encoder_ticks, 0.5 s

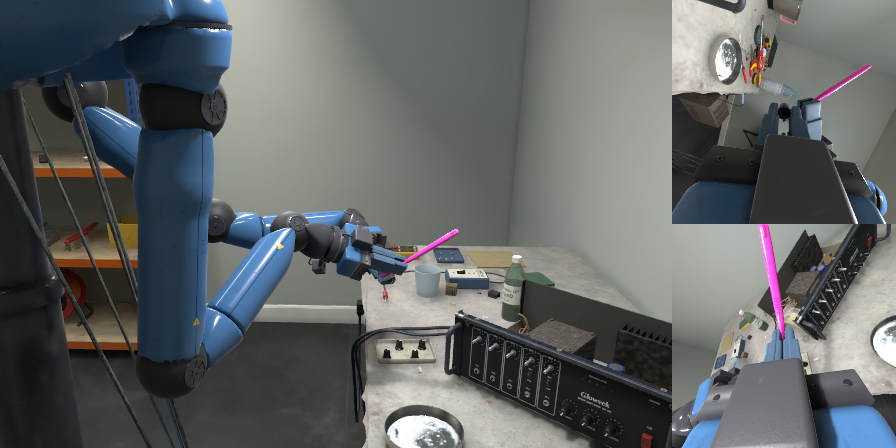R joints -17 -16 134 -48 -67 75, 483 -254 1014, 80 -47 -36, -59 -65 -47, 6. L joints -24 35 54 80 -90 4, 497 -211 981, -40 -90 -17, 0 -19 98, 18. Torso joints 673. Base. Camera -277 -909 1393, 65 71 -28, 74 -67 0
1860,1867,3573,1507,1284,2898,6,1774,2447,2664,2958,1025,2091,18,673,0,0,2048

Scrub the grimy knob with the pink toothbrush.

1883,1893,3588,1585,1225,2828,0,1774,2449,2657,2960,1021,1463,0,673,0,0,2048
